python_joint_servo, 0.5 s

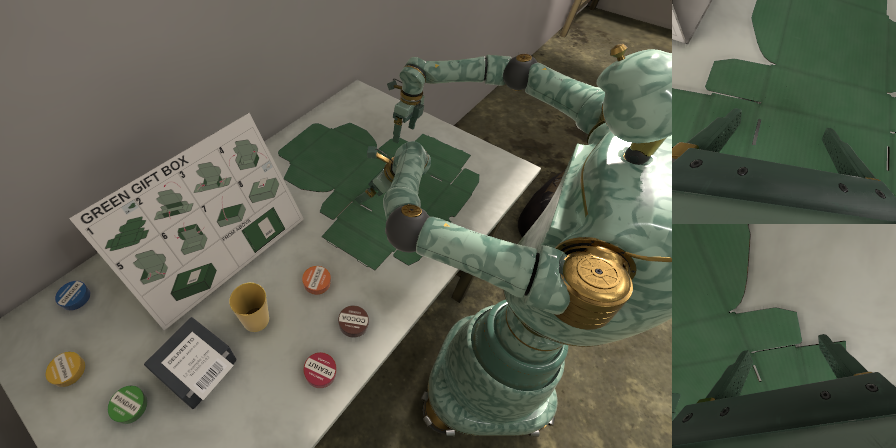R joints 89 38 -92 59 -116 95 0, 597 -318 957, 1 7 -100, -14 -99 -7, 90. L joints 90 5 -103 80 -149 78 58, 577 -39 955, 54 -7 -84, -13 -99 0, 110. Torso joints 362. Base. Camera 244 724 1835, 32 -53 -79, -86 -50 -1
right.servo_j([1.550, 0.662, -1.608, 1.034, -2.033, 1.664, 0.000])
right.gripper.move(0.090)
left.servo_j([1.574, 0.083, -1.805, 1.391, -2.605, 1.362, 1.013])
left.gripper.move(0.110)
torso.move(0.362)
base.move(0.000, 0.000, 0.000)

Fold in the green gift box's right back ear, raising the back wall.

right.servo_j([1.469, 0.605, -1.595, 0.960, -2.029, 1.582, 0.017])
left.servo_j([1.525, 0.061, -1.886, 1.331, -2.607, 1.254, 1.090])
torso.move(0.363)
